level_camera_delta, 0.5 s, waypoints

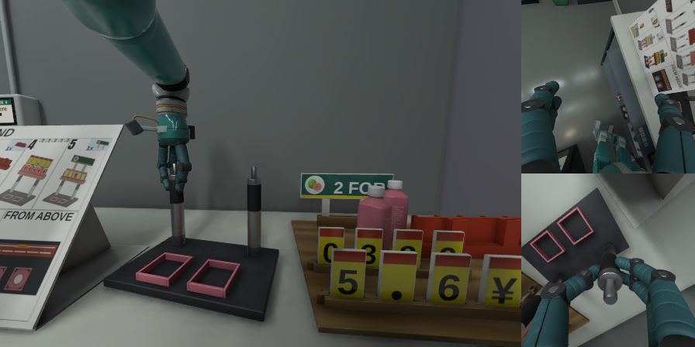R -189 65 386, 0 100 0, -74 0 67, 18, tips 0 -18 145, 12 17 146, -12 18 146. L -428 -150 -126, -37 86 34, 44 -17 88, 126, tips 0 75 145, 12 -74 147, -12 -74 147. Base. Head -46 6. Camera 225, 0 11 99, 100 0 0

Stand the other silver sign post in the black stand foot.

R501500500500484500505t500497500i500503500m500503500 L500500500 B500500500 E501500
